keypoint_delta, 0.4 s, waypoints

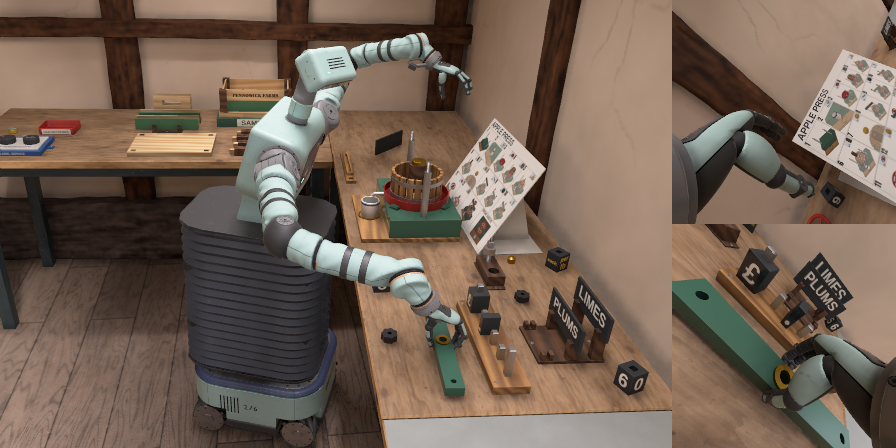R 264 884 1125, 0 100 0, 100 0 4, 34, tips 13 14 104, 17 61 105, 4 61 105. L 404 577 2019, 30 94 -16, -84 34 42, 71, tips 13 3 105, 18 -81 105, 3 -81 105. Base. Camera 1689, 1 47 88, 100 -3 0

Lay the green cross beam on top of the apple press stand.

R500410500514500501486500499t502527492i499481494m500490497 L499500502497501500504498497t501500500i500500500m500500500 B500500500
